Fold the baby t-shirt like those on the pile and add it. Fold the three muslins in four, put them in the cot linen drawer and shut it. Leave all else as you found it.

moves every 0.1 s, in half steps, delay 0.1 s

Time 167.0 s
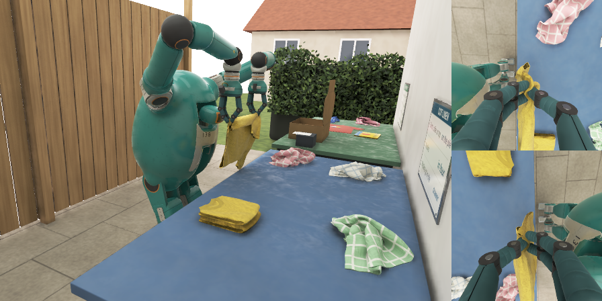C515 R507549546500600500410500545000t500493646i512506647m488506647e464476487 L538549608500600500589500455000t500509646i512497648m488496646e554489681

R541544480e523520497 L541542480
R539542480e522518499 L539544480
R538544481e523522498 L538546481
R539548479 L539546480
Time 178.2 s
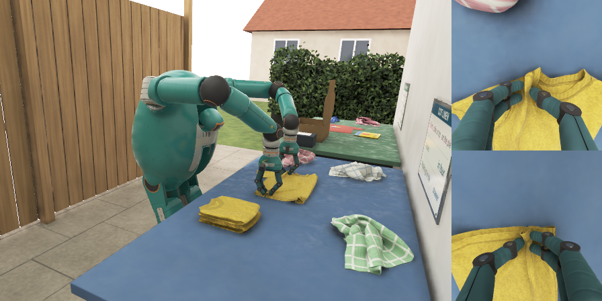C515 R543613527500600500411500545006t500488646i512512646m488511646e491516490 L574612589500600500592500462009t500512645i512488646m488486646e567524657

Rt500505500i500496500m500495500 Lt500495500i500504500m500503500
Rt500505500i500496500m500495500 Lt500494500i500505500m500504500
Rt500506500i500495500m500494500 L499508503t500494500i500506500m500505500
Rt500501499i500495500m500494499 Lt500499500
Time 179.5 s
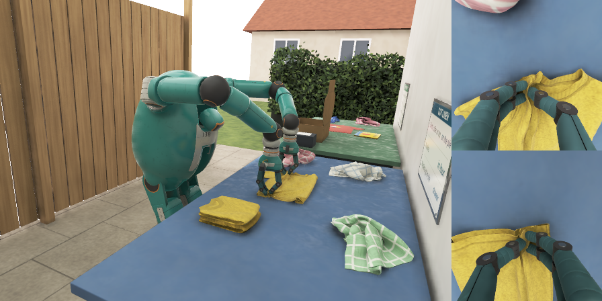C515 R543613527500600500411500545000t500491646i512505647m488505646e491516490 L573612589500600500592500462000t500509646i512494647m488493646e567524657

hold
hold
hold
hold
Lt500476486
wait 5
R502492499 L503496501500502500500
R504480498e501482502 L506482499500506500500
R508464494 L512466497500508500500
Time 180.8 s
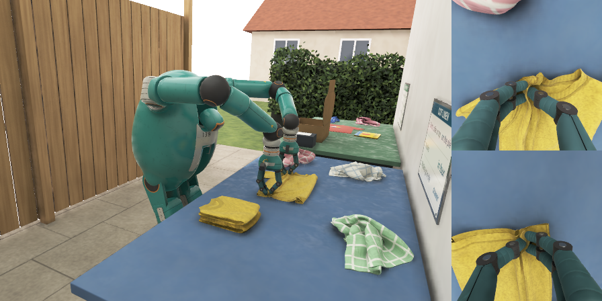C515 R543611527500600500411500545000t500491646i512505646m488504646e491515490 L574611590500600500592500461000t500508645i512494647m488494646e567523657

R512454493 L516454493500508500500
R518452490 L520452491501506502500
R521458489 L524456490501504502500
R527460488 L527460486
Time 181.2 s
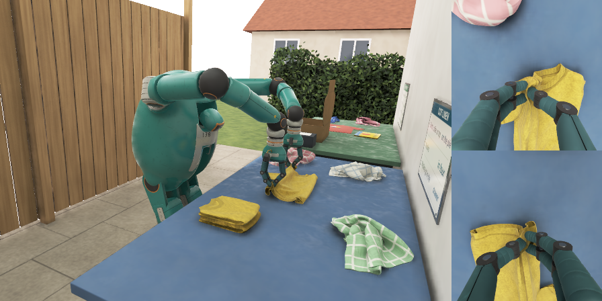C515 R547601525500600500411500545000t500491646i512505646m488504646e490509490 L578600588500600500590500455000t500508645i512494647m488494646e567518657

R531460486 L530460484
R530462484 L532462484
R532462484e507486512 L532462484
R532462484e508486514 L532460484
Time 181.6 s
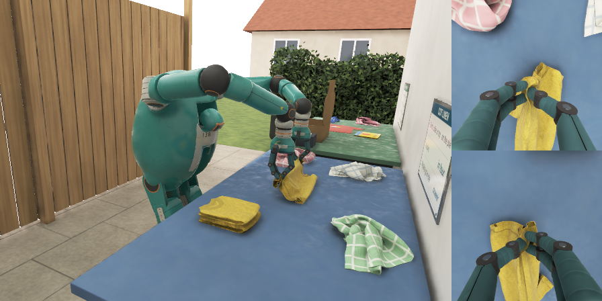C515 R553593522500600500411500545000t500491646i512505646m488504646e490508491 L585592584500600500589500455000t500508645i512494647m488495646e567516655

R532462484e508490514 L533462486
R532462484e510492513 L532462484
R532462484e511494515 L532464484501500497500
R532464484e514496516 L532464484
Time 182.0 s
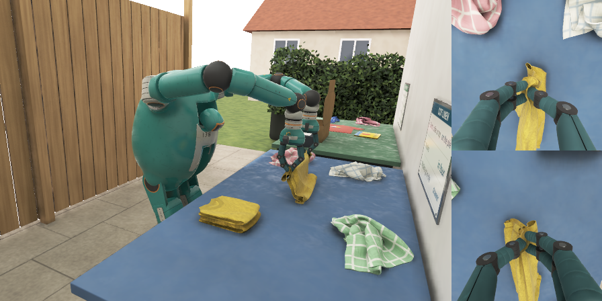C515 R562583518500600500411500545000t500491646i512505646m488504646e493505495 L593583580500600500589500455000t500508645i512494647m488495646e566512649

R532464484e513494519 L532462484
R525474487 L525474487
R520478491 L520478491
R509490496 L509490496
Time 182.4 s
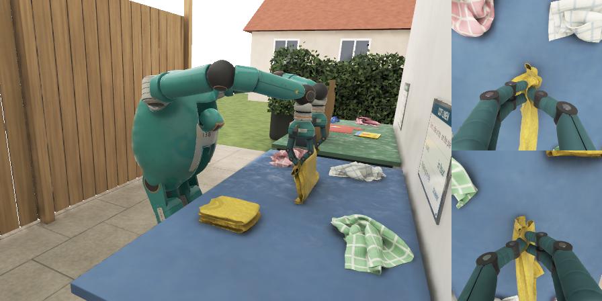C515 R567577515500600500411500545000t500491646i512505646m488504646e495504497 L598576578500600500589500455000t500508645i512494647m488495646e566511645

hold
hold
hold
hold
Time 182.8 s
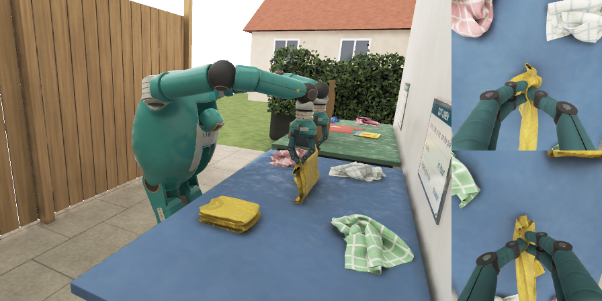C515 R568576515500600500411500545000t500491646i512505646m488504646e496504498 L599576577500600500589500455000t500508645i512494647m488495646e566510644

hold
hold
hold
hold
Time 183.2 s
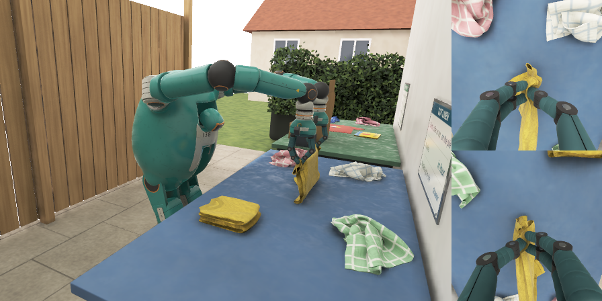C515 R568576515500600500411500545000t500491646i512505646m488504646e496504498 L599576577500600500589500455000t500508645i512494647m488495646e566510644

hold
hold
hold
hold
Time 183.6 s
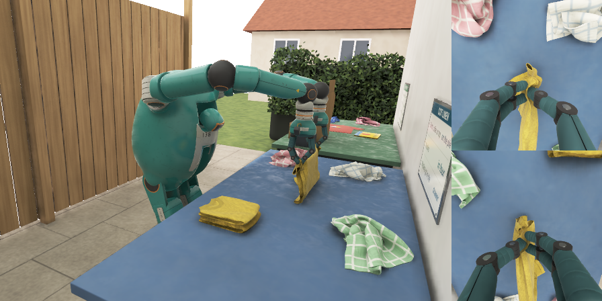C515 R568576515500600500411500545000t500491646i512505646m488504646e496504498 L599576577500600500589500455000t500508645i512494647m488495646e566510644

hold
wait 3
R498508501 L498508501
R493518503 L493518503
R487528506 L488528507
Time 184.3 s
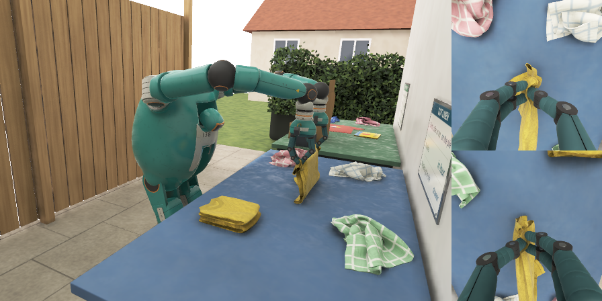C515 R567577515500600500411500545000t500491646i512505646m488504646e496505498 L598577577500600500589500455000t500508645i512494647m488495646e566511644

R484532507 L484532509
R480536509 L481534511
R480534509 L480536509
R478532510e493504490 L479534511
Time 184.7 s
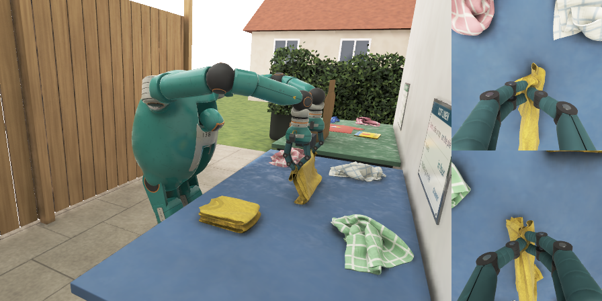C515 R564584517500600500411500545000t500491646i512505646m488504646e495507496 L595583579501600500589500455000t500508645i512494647m488495646e566513647

R479532511e494502492 L477532512
R477532512e494504492 L475530513e502504514
R474530511 L474530511e499504513
R474528511 L475528513e500506515
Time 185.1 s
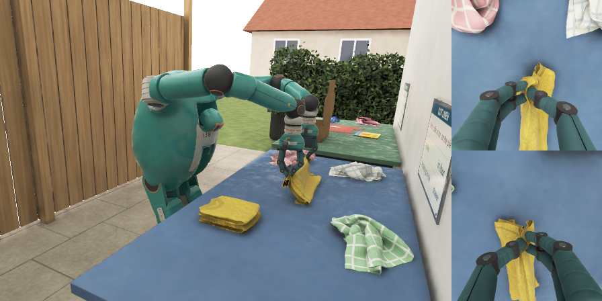C515 R558592520500600500411500545000t500491646i512505646m488504646e493508493 L589591582501600500589500455000t500508645i512494647m488495646e567515651

R475530513 L475530513e500508515
R473532514 L473532514501500502500
R475526513 L473528514
R473528512 L473528514
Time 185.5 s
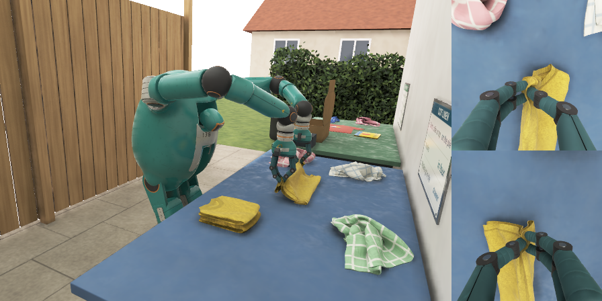C515 R553598522500600500411500545000t500491646i512505646m488504646e491509491 L583598585500600501589500455000t500508645i512494647m488495646e567517654

R471528513 L473528514
R472526515 L472526515
R472526515 L472526515
R472524515 L472524515498500501500
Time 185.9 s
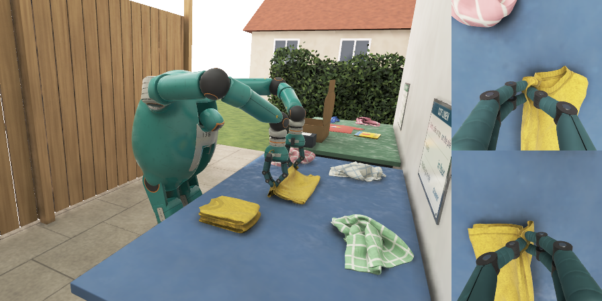C515 R546604526500600500411500545000t500491646i512505646m488504646e490511490 L577603588500600501589500455000t500508645i512494647m488495646e567519657

R472522515 L472522515
R474518511 L475518513
R482512508 L482512508
R491506504 L491506504
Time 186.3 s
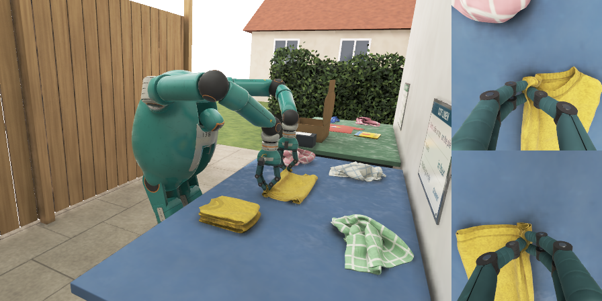C515 R541608528500600500411500545000t500491646i512505646m488504646e489512489 L572608591500600500590500456000t500508645i512494647m488495646e567521660

hold
hold
hold
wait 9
R507492497 L507492497
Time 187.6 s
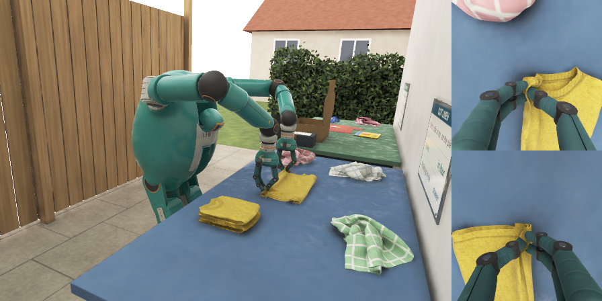C515 R540609529500600500411500545000t500491646i512505646m488504646e489512488 L571608591500600500590500455000t500508645i512494647m488495646e567521660

R516484493e504488505 L516482493
R527472486 L527472486
R534464483 L534464483
R539456480 L539456480
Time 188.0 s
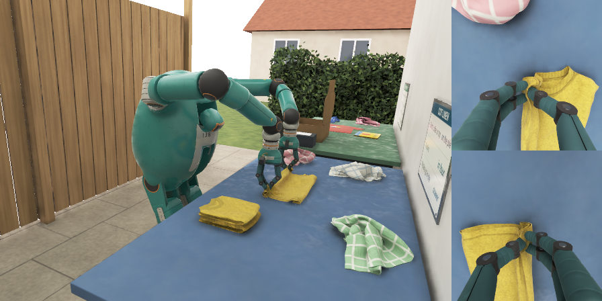C515 R544604527500600500411500545000t500491646i512505646m488504646e490510489 L575604589500600500590500455000t500508645i512494647m488495646e567519658

R539456479 L539454480
R541452480 L541452478
R541450480 L543452479502500499500
R543452479e512486517 L543452479
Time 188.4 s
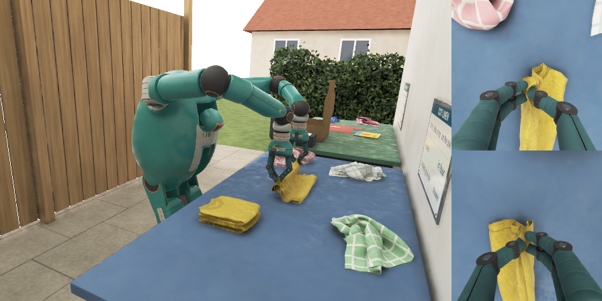C515 R552595523500600500411500545000t500491646i512505646m488504646e491508491 L583595585500600500589500455000t500508645i512494647m488495646e567516655

R542456477e513488520 L543456479
R543458479e516494521 L543458479
R543460479e519498522 L542460477
R541470478e519502522 L541468480
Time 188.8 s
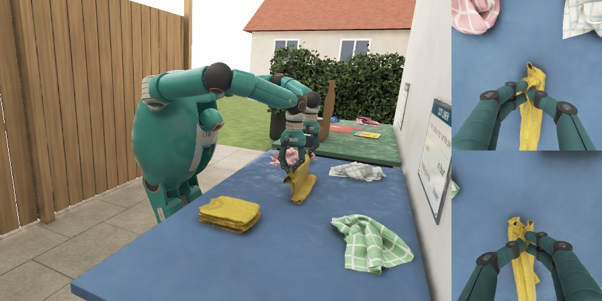C515 R562585518500600500411500545000t500491646i512505646m488504646e494506495 L593585580500600500589500455000t500508645i512494647m488495646e566513648

R539476480e519504524 L539474480
R535492485 L534492483
R530506484 L530506484
R525518487 L526518489
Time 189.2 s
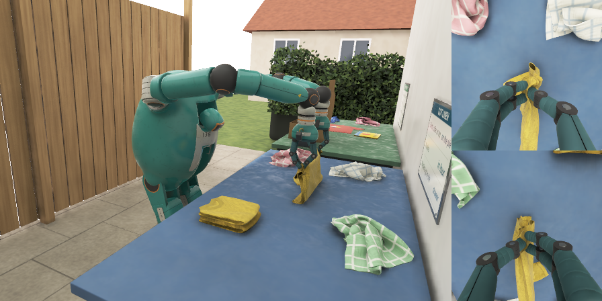C515 R570580514500600500411500545000t500491646i512505646m488504646e498507500 L601580576499600500589501455000t500508645i512494647m488495646e566513640

R518526490 L520524491
R504530498 L505530498
R491530504 L489532505
R478532510 L477532512
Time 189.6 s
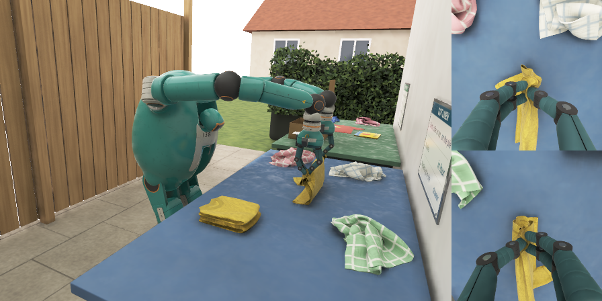C515 R574586512500600500411500545000t500491646i512505646m488504646e501513502 L605586574499600500589501455000t500508645i512494647m488495646e566517637

R469536514 L470534516
R468534516e484496479 L468534516
R468532516e486496482 L468534516
R470530516e488500483 L470532517
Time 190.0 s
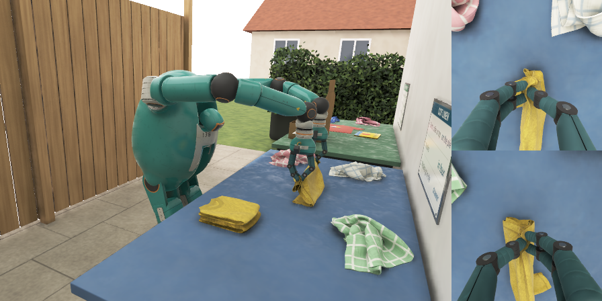C515 R568593515500600500411500545000t500491646i512505646m488504646e498513498 L599592577500600500589500455000t500508645i512494647m488495646e567519642

R469532514e488504483 L470532517
R470532516e490504487 L470532516
R472528515 L470528516
R470528516 L468528516e502500519
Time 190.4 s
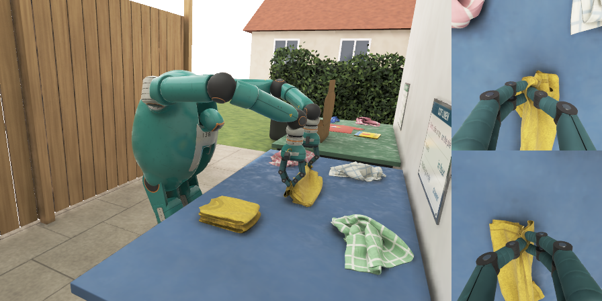C515 R561600518500600500411500545000t500491646i512505646m488504646e495513495 L591600581500600500590500455000t500508645i512494647m488495646e567521649

R465528515 L468528516
R467526514 L468524516
R469522514 L468522516
R473520514 L473520514
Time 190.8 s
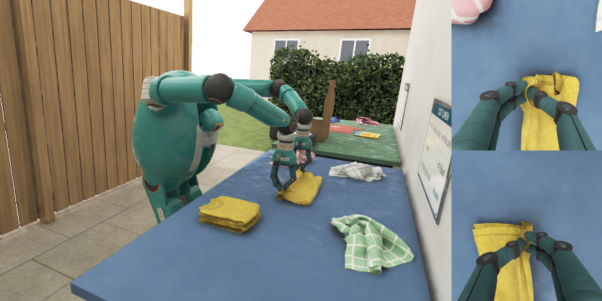C515 R553606522500600500411500545000t500491646i512505646m488504646e493514492 L584606584500600500589500455000t500508645i512494647m488495646e567521652

R481512511 L481514511
R489506505 L489508505
hold
R500500500
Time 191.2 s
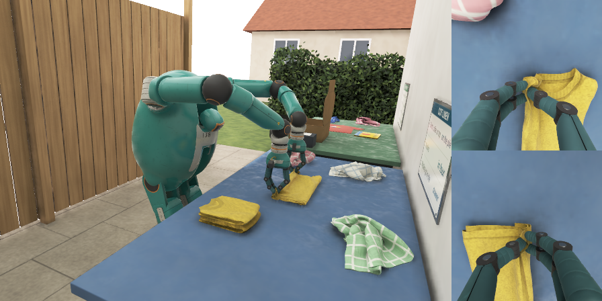C515 R550609524500600500411500545000t500491646i512505646m488504646e492515491 L581608586500600501590500456000t500508645i512494647m488495646e567522654

hold
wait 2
R498500501t500520488i500486492m500486492 L498500501t500480489i500516492m500513493
R496500502t500505495i500500497m500501497 L496500502t500496496i500501497m500499498
R495500502t500488499i500515500m500516500 L495500504t500512500i500486500m500485501
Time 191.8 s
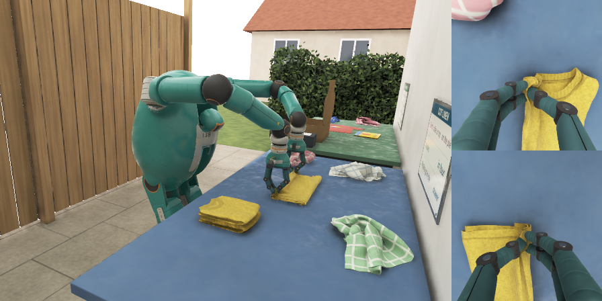C515 R549609524500600500411500545000t500491645i512505646m488505646e492515491 L580608586500600501589500455000t500508645i512493646m488494646e567522654

R493500503t500483500i500519501m500520501e499492503 L495500504t500517501i500482500m500482501
R495500502t500482502i500520502m500520502 L495500502t500519501i500482501m500482501
R495500502t500491501i500510501m500510501 L495500502t500510500i500491500m500491500
R493504503m500503500 L493502503t500503500i500497500
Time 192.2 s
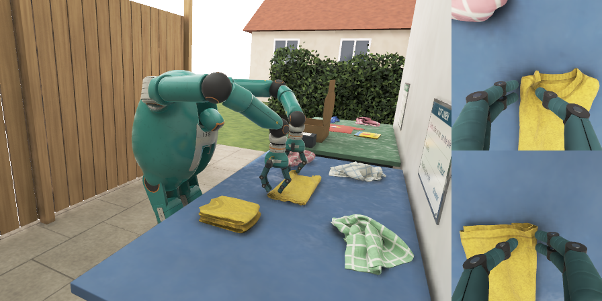C515 R548608525500600500411500545031t500475645i512523647m488524647e492513491 L579608587500600501590500455031t500525645i512477646m488477646e567522655

R495500502 L495500502
R495498504 L495498502
R495498504 L493500503
R495500502 L495500502
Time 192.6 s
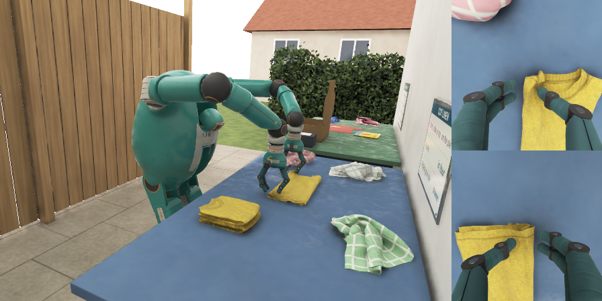C515 R547609525500600500411500545034t500474645i512525647m488525647e492513491 L578608588500600501590500455033t500526645i512476646m488475646e567522655

R495498502 L495498502
R496486502 L496486502
R498470501 L498470501
R500456500 L500454500
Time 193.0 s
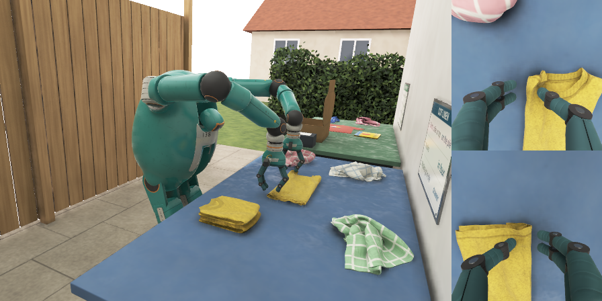C515 R546605526500600500411500545034t500474645i512525647m488525647e490511490 L577605588500600501590500455033t500526645i512476646m488475646e567520657

R500450500 L500450500498502501500
R501460502500508500500 L502460499500510500500
R499476503500518500500e499480503 L503476497501518502500
R502484505500526500500e503482507 L510486487501526502500
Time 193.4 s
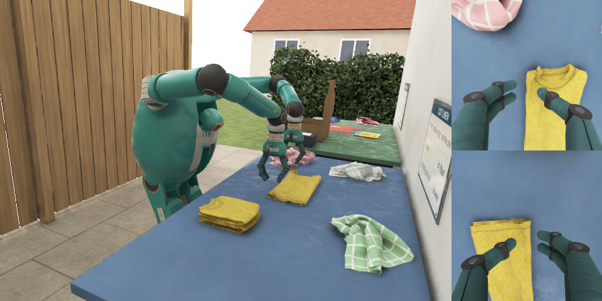C515 R546597526500600500414500551034t500474645i512525647m488525647e489506490 L577597588500600500586500449033t500526645i512476646m488475646e567516658

R506486508501532502500 L515488480500530500500
R508488514500534500500 L518488472500532500500
R507492516500534500500 L521494469502534499500
R511494519500534500500 L524494465502534499500
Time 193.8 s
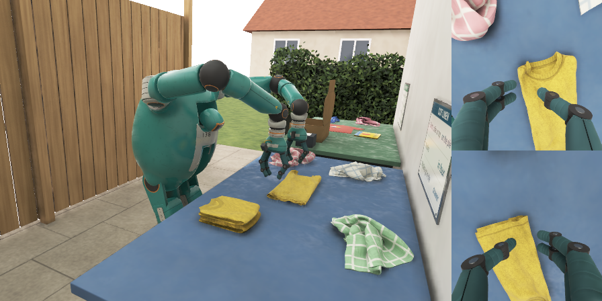C515 R547595528500600500427500568034t500474645i512525647m488525647e490504491 L581594583500600500573500432033t500526645i512476646m488475646e567516654

R511494521500534500500 L526494460500534500500
R512494523502534499500e515492520 L525494458500534500500
R513494525502532499500 L524496459500534500500
R513496525500532500500 L522496460499534498500
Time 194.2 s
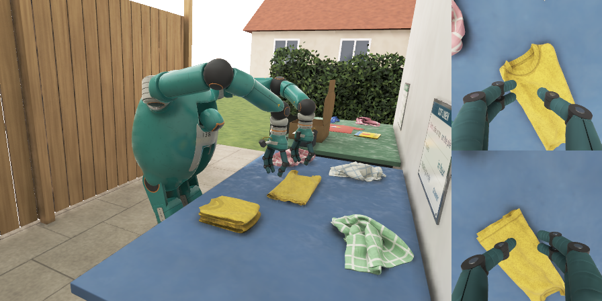C515 R550593533500600500447500585034t500474645i512525647m488525647e493503495 L586593575499600500553501415033t500526645i512476646m488475646e567517645

R511500526500534500500 L518498461501534497500
R512500523500534500500 L513498464502534499500
R512500523500534500500 L507498466500534500500
R512500523500534500500e515494524 L503500468500534500500
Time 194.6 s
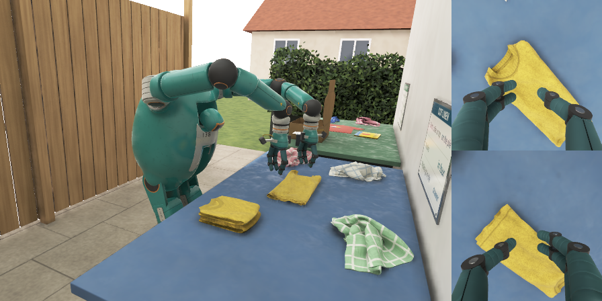C515 R553593538500600500470500596034t500474645i512525647m488525647e496503499 L589593566500600500530501404033t500526645i512476646m488475646e566519636

R513500525500534500500 L502500471500534500500
R515500524502532499500 L502500471500532500500
R516502526502532499500 L502502469502532499500
R517504528500534500500 L498504466502534499500
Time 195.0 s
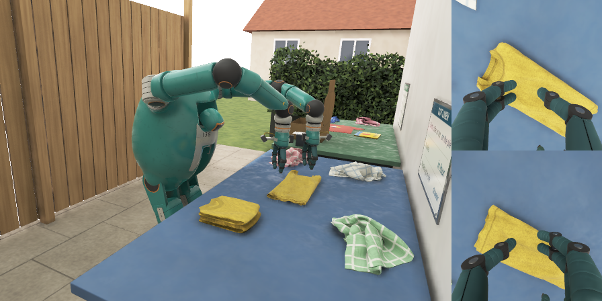C515 R556593544500600500499500600034t500474645i512525647m488525647e500503505 L590593559500600500501500400033t500526645i512476646m488475646e563521627

R517504528500534500500 L498504466500534500500
R517504530500534500500 L497504469500534500500
R517504530500534500500e516498532 L496504467500534500500
R517504530500532500500 L494504466500534500500
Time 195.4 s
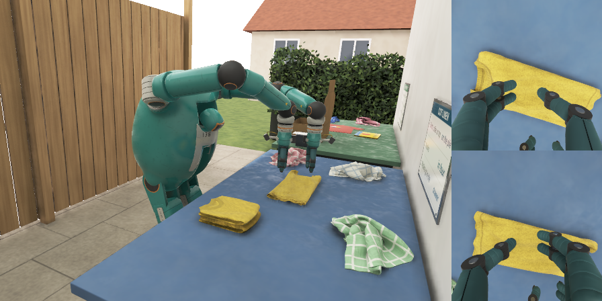C515 R560594551500600500525500597034t500474645i512525647m488525647e504503512 L589594551500600500475500403033t500526645i512476646m488475646e560523619

R519506529500532500500 L491506469500532500500
R515506524502526499500 L492504477499524498500
R511506519502518499500 L495504485499516498500
R507502510500510500500
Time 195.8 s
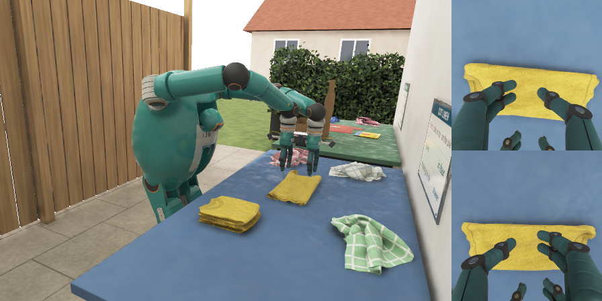C515 R563595556500600500542500591034t500474645i512525647m488525647e507505517 L588595546500600500459500409033t500526645i512476646m488475646e558525614

hold
L500500500500500500500
hold
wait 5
R499510498501500497500t500497500i500503500m500503500 L501510497t500504500i500496500m500496500
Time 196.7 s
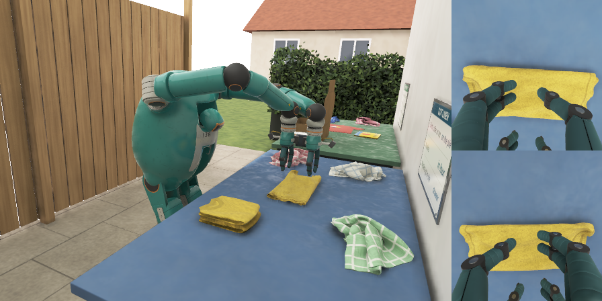C515 R563595556500600500545500589034t500474645i512525647m488525647e507505518 L588595546500600500457500410033t500526645i512476646m488475646e558525613

R500522496500500496500t500496500i500504500m500504500 L502520495
R501534493499500494500 L501530493t500504500i500496500
R504538494501500493500e501512497 L500536491
R501540493501500493500 L500538491
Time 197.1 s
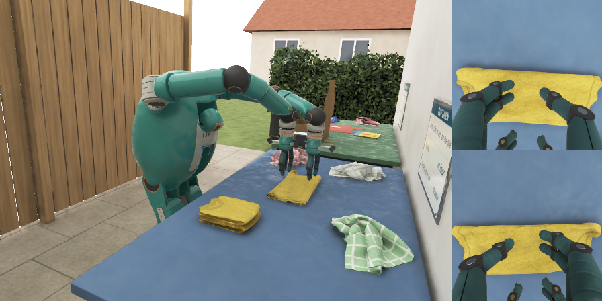C515 R564602555504600501545498589041t500470645i512528647m488528647e508508517 L588602544500600500457500410041t500530645i512471646m488472646e556529610

R500536496501500493500 L502532495
R499532498 L499530498
R500526500 L500526500
R500524500499500498500 L500524500
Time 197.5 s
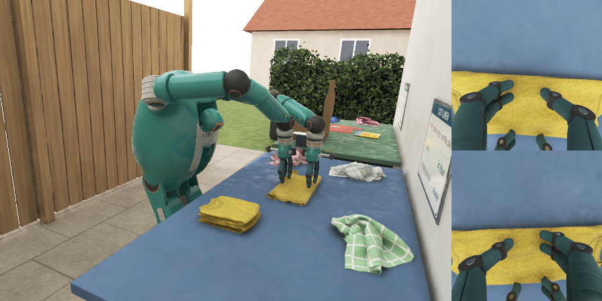C515 R564608555507600501545496589041t500470645i512529647m488529647e508510516 L588608544500600500457500410042t500530645i512471646m488471646e554532608

R500522500 L501522502
R500516500 L500516500
R502510499 L502510499
hold
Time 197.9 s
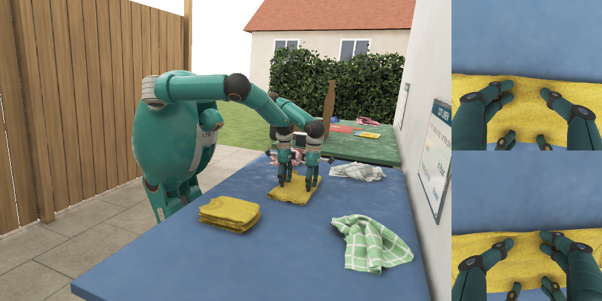C515 R564612555508600501545496589041t500470645i512528647m488529647e508513517 L588612544500600500457500410042t500530645i512471646m488471646e553535607

L500502500
Rt500499500i500501500
hold
Rt500503500i500496500m500496500 Lt500496500i500504500m500504500
Rt500504500i500495500m500495500 L500502500t500495500
Ri500495500m500495500 L500504500i500505500m500504500
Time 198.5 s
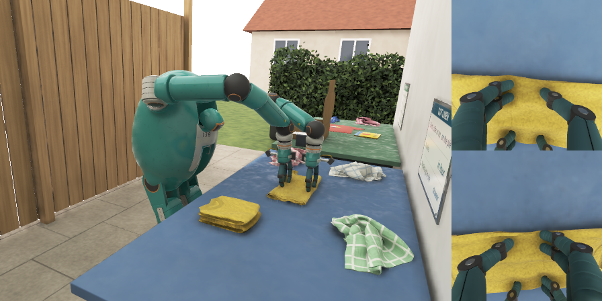C515 R564612555508600501545496589039t500471645i512527647m488527647e508514517 L588612544500600500457500410039t500529645i512473646m488473646e553535607

Rt500504500i500495500m500495500 Lt500495500i500504500m500504500
Rt500504500i500495500m500495500 Lt500495500i500504500m500504500
Ri500495500m500495500 Li500504500m500504500
Rt500504501i500495500m500495500 Lt500495500i500504500m500504500
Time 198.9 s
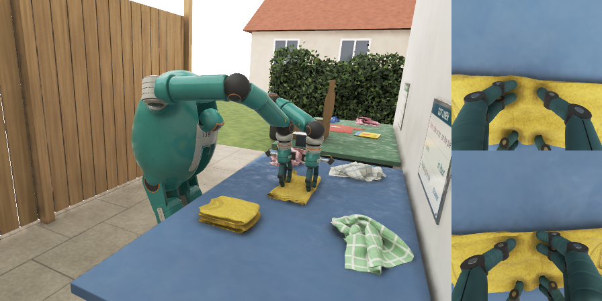C515 R564612555508600501545496589029t500475645i512521647m488521647e508514517 L588612544500600499457500410029t500523645i512477646m488477646e553535607

Ri500495500m500495500 Lt500495500i500504500m500504500
Rt500504500i500495500m500495500 Li500504500m500504500
Rt500505500i500495500m500495500 Lt500495500i500504500m500504500
Rt500505500i500494500m500495500 Lt500496500i500504500m500504500
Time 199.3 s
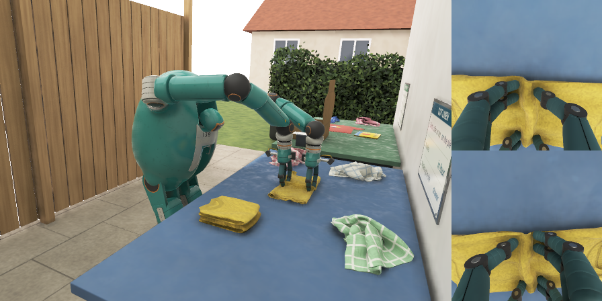C515 R564612555508600501545496589021t500479645i512516647m488516647e508514517 L588612544500600499457500410021t500519645i512481646m488481646e553535607

Rt500505500i500494500m500495500 Lt500496500i500505500m500504500
Rt500505500i500494500m500494500 Lt500495500i500505500m500504500
Rt500505500i500494500m500494500 Li500505500m500505500
Rt500505500i500494499m500494499 Lt500495500i500505500
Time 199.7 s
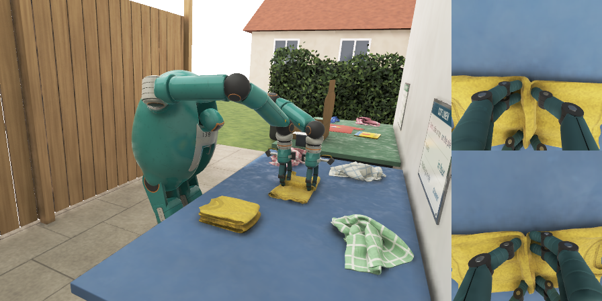C515 R564612555508600501545496589010t500484645i512511647m488511647e508514517 L588612544500600500457500410012t500514645i512486647m488484646e553535607

Rt500505500i500493499m500494499 Lt500495500i500505500m500505500
Rt500505500i500493500m500494500 Lt500495500i500506500m500505500
Rt500501500m500494500 Lt500499500i500507500m500505500
Ri500493499m500493499 Li500507499m500506499
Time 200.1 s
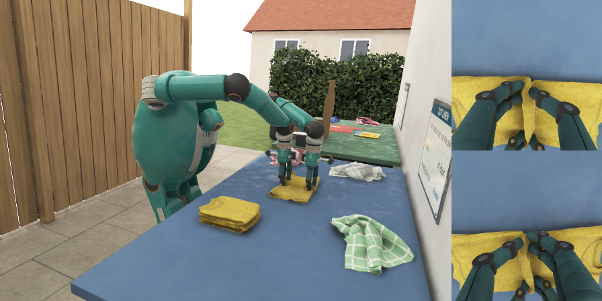C515 R564612555508600501545496589004t500486646i512507648m488507648e508513517 L588612544500600499457500410006t500512646i512489648m488488647e553535607

Rt500508497i500493497m500494497 Li500509498m500507499
Rt500518492i500487493m500488493 L502506499i500509498
Rt500526487i500481489m500482490 Lm500506500
Rt500528485i500479488m500480489 Li500503499m500506499
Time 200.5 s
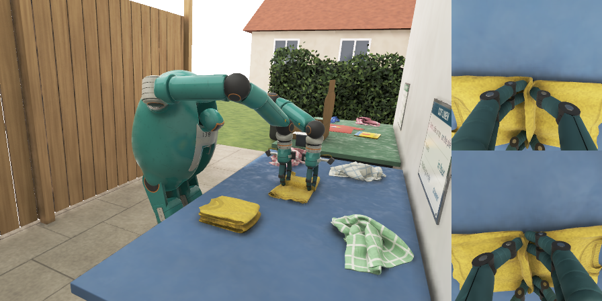C515 R564612555508600501545496589002t500486646i512505648m488505647e508514517 L588612544500600500457500410004t500513646i512493648m488491647e553535607

Rt500527486i500480489 Lm500507499
Lt500494497i500506497m500505497
Lt500484493i500514494m500512494
Lt500476488i500520490m500518491
Lt500474486i500521489m500519490
